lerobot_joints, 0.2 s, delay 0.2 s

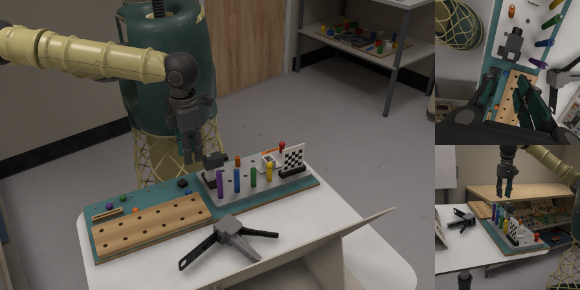R joints 125 26 71 103 -61 -81 -33, 675 16 155, 2 0 -100, 97 22 2, 34. Torso joints 566. Camera 1524 -30 785, -80 11 -59, 18 98 -6
{"j1.pos": 124.6, "j2.pos": 26.2, "j3.pos": 71.0, "j4.pos": 103.0, "j5.pos": -61.1, "j6.pos": -81.3, "j7.pos": -33.4, "grip.pos": 30, "t1.pos": 565.7}

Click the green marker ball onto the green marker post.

{"j1.pos": 125.6, "j2.pos": 36.2, "j3.pos": 68.7, "j4.pos": 108.8, "j5.pos": -63.5, "j6.pos": -82.8, "j7.pos": -37.3, "grip.pos": 30, "t1.pos": 565.7}
